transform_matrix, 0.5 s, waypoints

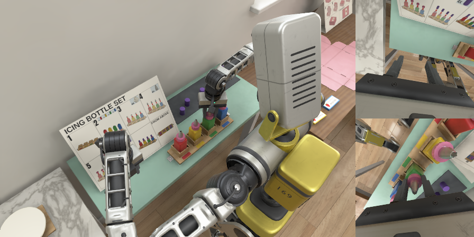R 337 -70 118, 0 0 -100, 66 76 0, 34. L 320 370 193, 1 0 -100, -5 -100 0, 57. Base. Camera -37 497 947, 43 -43 -79, -70 -71 0
right matrix: -0.755 0.655 0.002 0.337 0.655 0.755 -0.003 -0.070 -0.003 -0.001 -1.000 0.118; gripper: 0.034
left matrix: 0.999 -0.047 0.009 0.320 -0.047 -0.999 0.004 0.370 0.009 -0.004 -1.000 0.193; gripper: 0.057
base: 0.000 0.000 0.000

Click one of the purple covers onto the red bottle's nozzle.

right matrix: -0.745 0.667 0.003 0.337 0.667 0.745 -0.004 -0.070 -0.005 -0.001 -1.000 0.121; gripper: 0.047
left matrix: 0.998 -0.056 0.002 0.321 -0.056 -0.998 0.005 0.369 0.001 -0.005 -1.000 0.193
base: 0.000 0.000 0.001
